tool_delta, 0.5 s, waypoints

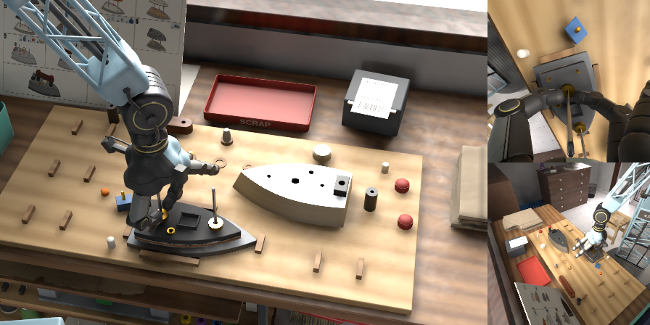R -163 1028 902, 2 100 3, 51 -4 86, 13, tips 0 -20 157, 30 127 154, 0 17 160, -30 126 155. Base. Camera 1088, -1 71 71, 100 2 0

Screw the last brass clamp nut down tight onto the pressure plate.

R501500497500498537505t500497504i500501499m500501501r500499501 B500500500
